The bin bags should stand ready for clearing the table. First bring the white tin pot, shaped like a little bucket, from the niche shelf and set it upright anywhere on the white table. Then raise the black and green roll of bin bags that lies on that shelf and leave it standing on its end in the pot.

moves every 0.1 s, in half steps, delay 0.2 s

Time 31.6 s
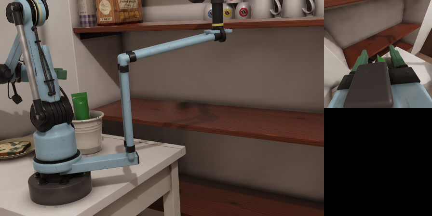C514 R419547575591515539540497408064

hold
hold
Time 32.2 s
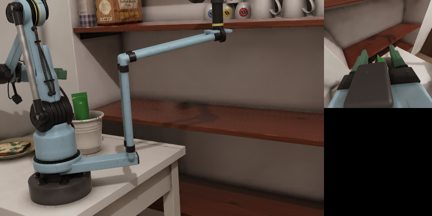C514 R419547575591515539540497408064

done
